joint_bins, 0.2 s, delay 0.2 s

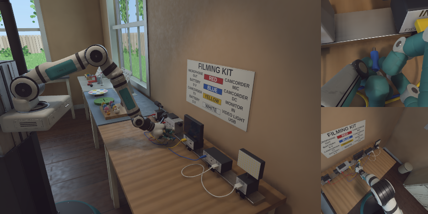R joints -9 62 98 -4 -34 146, 763 126 46, 80 17 -58, -33 -67 -66, 25, tips 0 24 109, 26 -8 108, 7 12 150, 16 -19 81, -11 -2 148. Torso joints 738. Base. Camera 625 -966 649, 6 94 -34, 100 -7 -2

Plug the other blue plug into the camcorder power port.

127 136 109 125 140 130 16 128 128 128 128 128 128 128 128 128 128 128 128 128 128 128 128 128 128 128
